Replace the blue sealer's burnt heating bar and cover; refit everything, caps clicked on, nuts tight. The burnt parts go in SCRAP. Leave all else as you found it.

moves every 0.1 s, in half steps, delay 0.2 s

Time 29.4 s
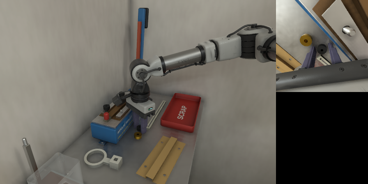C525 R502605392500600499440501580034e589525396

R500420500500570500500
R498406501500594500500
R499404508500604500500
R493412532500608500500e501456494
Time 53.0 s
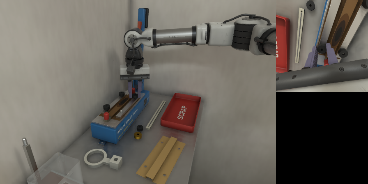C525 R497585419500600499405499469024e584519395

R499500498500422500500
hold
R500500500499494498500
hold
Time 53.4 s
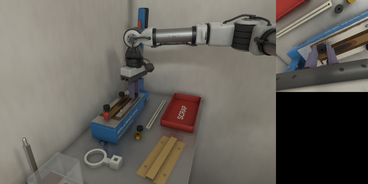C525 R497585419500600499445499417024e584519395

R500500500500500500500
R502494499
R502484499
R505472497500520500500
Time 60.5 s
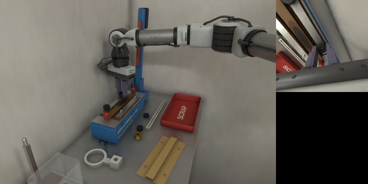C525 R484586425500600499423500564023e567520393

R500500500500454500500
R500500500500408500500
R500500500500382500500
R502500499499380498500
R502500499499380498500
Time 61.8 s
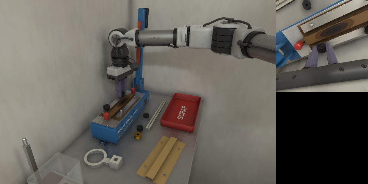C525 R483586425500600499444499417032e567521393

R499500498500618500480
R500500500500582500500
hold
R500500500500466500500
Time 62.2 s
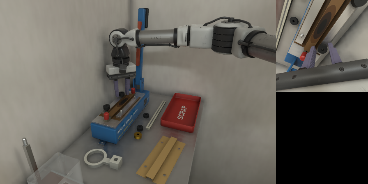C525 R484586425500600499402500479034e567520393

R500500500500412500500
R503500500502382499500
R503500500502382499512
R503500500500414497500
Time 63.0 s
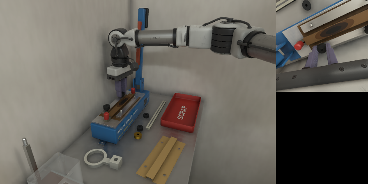C525 R484586425500600499444499417034e567521393

R499500498500618500500
R500500500500618500500
R500500500500618500500
R500500500500618500500
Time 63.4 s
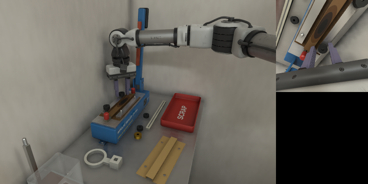C525 R484586425500600499402500479035e567520393

R500500500500612500480
R500500500500580500500
R500500500500534500500
R500500500500468500500
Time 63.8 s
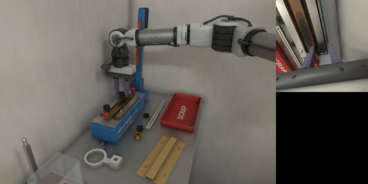C525 R484586425501600499416501554035e567519393

R500500500500416500500
R500500500500386500500
R502500499500380500500
R502500499500380500500
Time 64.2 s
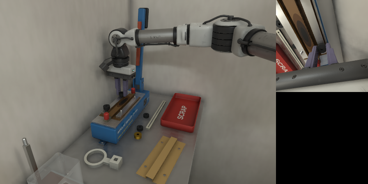C525 R483586425500600499404500529023e567520393

R503500498500380500490
R503500498500380500500
R504500499499386498512
R504500499499420498500
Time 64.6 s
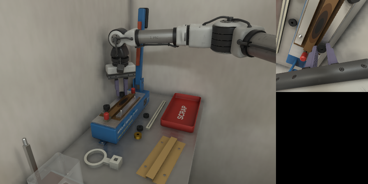C525 R483586425500600499414500449023e567520393

hold
R507500500500530500500
R503500500500582500500
R500500500500612500500
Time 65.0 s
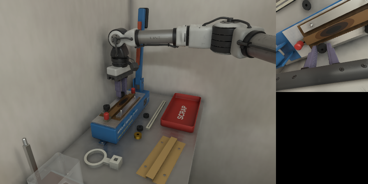C525 R484586425500600499443499418035e567521393

R497500500500618500500e497504500
R500500500500618500500
R500500500500618500500
R500498500500620500500
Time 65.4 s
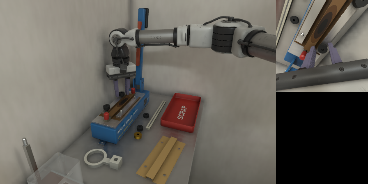C525 R483586425500600499402500479035e567521393

R500498500500612500480
R500500500500578500500
hold
R500500500500470500500
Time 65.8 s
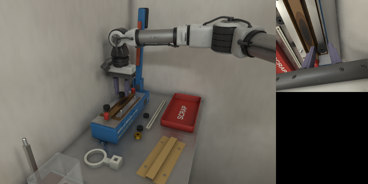C525 R484586425500600499416501554035e567520393

R500500500500416500500
R500500500500386500500
R502500499500382500500
R502500499500382500500
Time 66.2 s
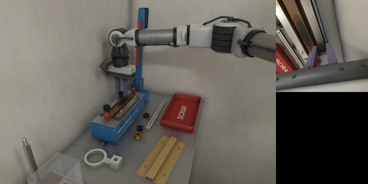C525 R483586425500600499404501528023e567520393

R502500499500380500490
R504500499500380500500
R504500499500388500512
R504500499500422500500
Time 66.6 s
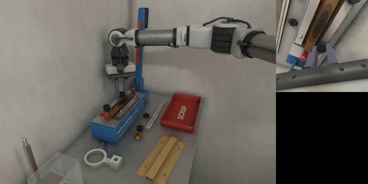C525 R483586425500600499414500448022e567521393

R504500499499460498500
R506500501499486498500
hold
hold
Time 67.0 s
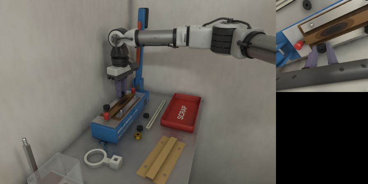C525 R484586425501600499447499415035e567521393

hold
hold
hold
R499500498500546500500
R500500500500592500500
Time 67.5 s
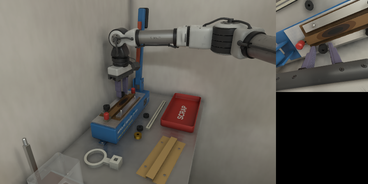C525 R484586425501600499448499415034e567521393

R500500500501616502500
R500500500501618502500
R500500500500618500500
R500500500500618500500
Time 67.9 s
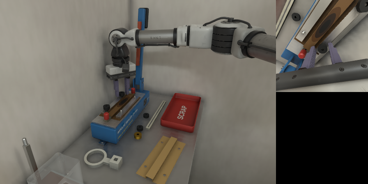C525 R484586425500600499405500469034e567521393

R500500500500618500500
R500500500500612500480
R500500500500580500500
R500500500500534500500
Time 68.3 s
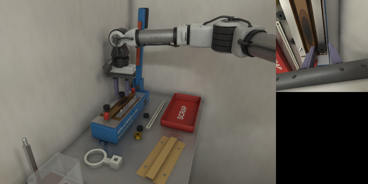C525 R484586425500600499412501547034e567520393

R500500500500468500500
R500500500500416500500
R500500500500388500500
R502500499500382500500
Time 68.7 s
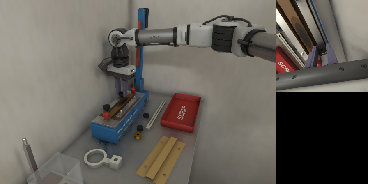C525 R483586425500600499407501538023e567520393

R502500499500380500500
R503500500499380498500
R503500500499382498500
R503500500499388498512
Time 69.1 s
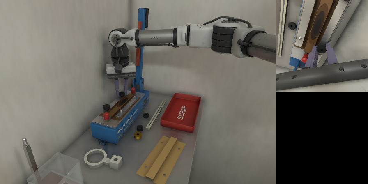C525 R483586425500600499410499457023e567521393

R503500500500422497500
hold
R504500502500532500500
R503500500500584500500
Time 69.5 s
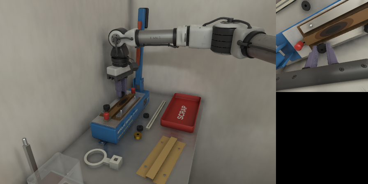C525 R483586425500600499445499416029e567521393

R502500499500612500500
R499500498500618500500
R500500500500620500500
R500498500500620500500
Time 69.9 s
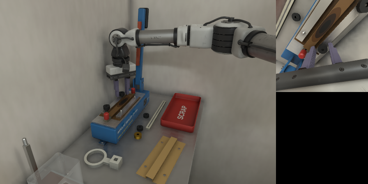C525 R484586425500600499405500469035e567520393

R500500500500618500500
R500500500500612500480
R500500500500578500500
hold
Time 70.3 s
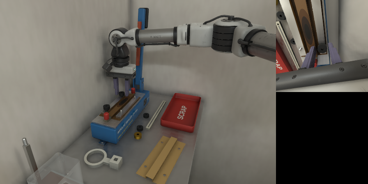C525 R484586425500600499412501548035e567519393

R500500500500468500500
R500500500500416500500
R500500500500388500500
R500500500500382500500
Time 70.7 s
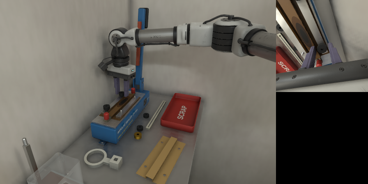C525 R484586425500600499407501537035e567519393

R503500500499382498500
R503500500499380498500
R503500500499380498500
R503500500500388497510
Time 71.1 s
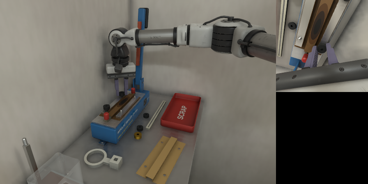C525 R483586425500600499409499458024e567520393

R504500499502422499500
hold
R506500501499532498500
R506500501499586498500
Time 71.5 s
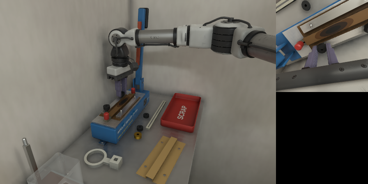C525 R483586425499600499446499416024e567521393

R501500502500614500500
R500500500500618500500e498504501
R500500500500618500500
R500500500500618500500
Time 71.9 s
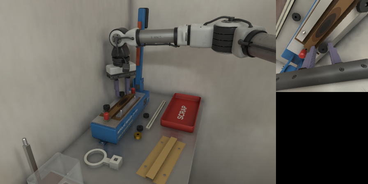C525 R484586425500600499405500469034e567521393

R500500500500620500500
R500500500500612500480
R500500500500578500500
hold
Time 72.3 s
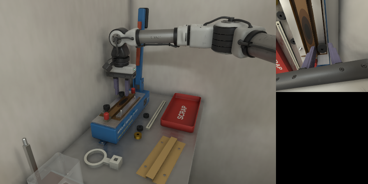C525 R484586425500600499412501548034e567520393

R500500500500470500500
R500500500500416500500
R500500500500386500500
R502500499500380500500
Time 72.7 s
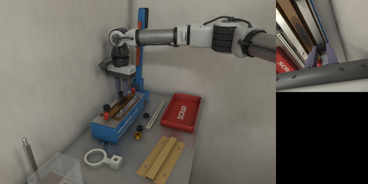C525 R483586425500600499408500538024e567520393

R502500499500380500500
R503500498499380498500
R503500498500380497500
R504500499502386499511
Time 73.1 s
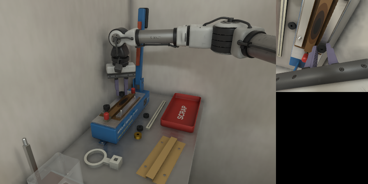C525 R483586425500600499409499458023e567521393

R504500499500420497500
hold
R506500501499530498500
R502500499500584500500
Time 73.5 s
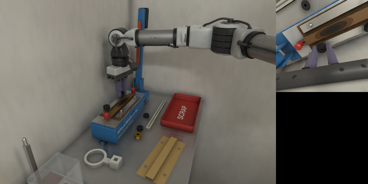C525 R483586425500600499445499417034e567521393

R500500500500612500500
R499500498500618500500
R500500500500618500500
R500500500500620500500
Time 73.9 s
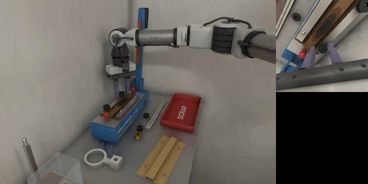C525 R484586425500600499405500469034e567521393

R500500500500620500500
R500500500500612500480
R500500500500578500500
hold
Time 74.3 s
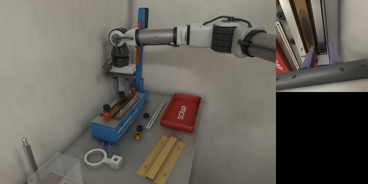C525 R484586425500600499412501548034e567520393

R500500500500468500500
R500500500500416500500
R500500500500386500500
R502500499500382500500
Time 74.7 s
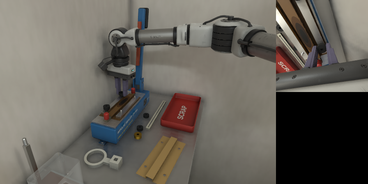C525 R483586425500600499407501538023e567520393

R502500499500380500500
R502500499500380500500
R504500499500380500500
R504500499500388500511
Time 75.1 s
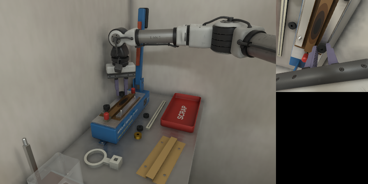C525 R483586425500600499410500457023e567521393

R504500499499422498500
R504500499500460497500
R506500501500486497500
hold
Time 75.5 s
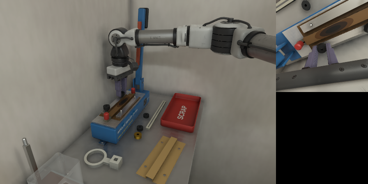C525 R483586425500600499447499416026e567521393

hold
hold
hold
hold
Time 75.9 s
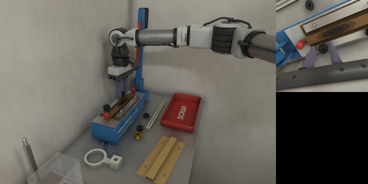C525 R484586425501600499448500415034e567521393

R500500500500546500500
R500500500500592500500
R500500500501616502500
R500500500501618502500
R500500500500620500500
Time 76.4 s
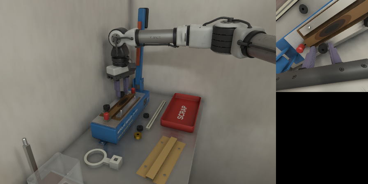C525 R484586425501600499419500441034e567520393

R500500500498620501500
R500500500498618501500
R500500500500612500480
R500500500500578500500
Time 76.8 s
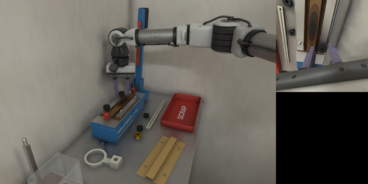C525 R484586425500600499402500520034e567520393

hold
R500500500500468500500
R500500500500416500500
R500500500500386500500
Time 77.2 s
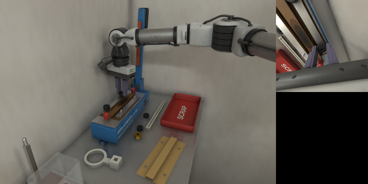C525 R484586425500600499420501559023e567519393

R502500499500382500500
R502500499500382500500
R502500499500382500500
R504500499500380500500
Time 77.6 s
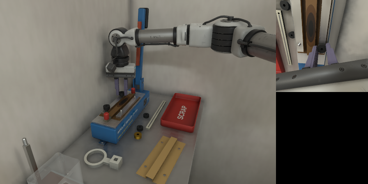C525 R483586425500600499401500487023e567520393

R504500499502386499512
R504500499500420497500
R504500499500468497500
R506500501499532498500
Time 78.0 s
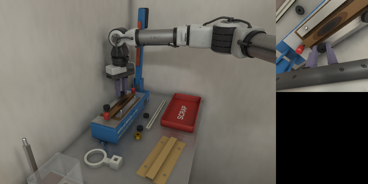C525 R483586425499600499440499420023e567521393

R503500500500584500500
R500500500500614500500
R499500498500620500500
R500500500500618500500e500502500
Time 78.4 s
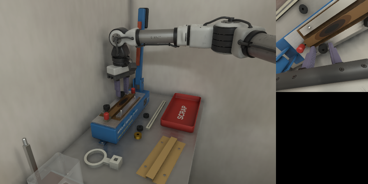C525 R484586425500600499419500441035e567520393

R500500500500618500500
R500500500500618500500
R500500500500612500479
R500500500500580500500
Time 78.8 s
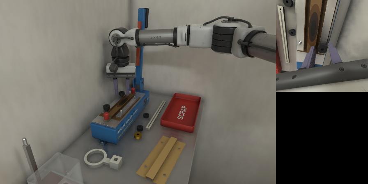C525 R484586425500600499402501520035e567520393

R500500500500534500500
R500500500500468500500
R500500500500416500500
R500500500500386500500
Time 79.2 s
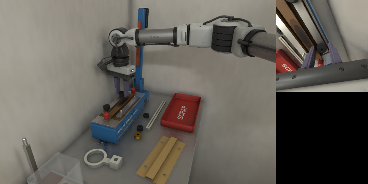C525 R484586425500600499419501559024e567520393

R502500499500380500500
R502500499500380500500
R502500499500380500500
R504500499500380500500
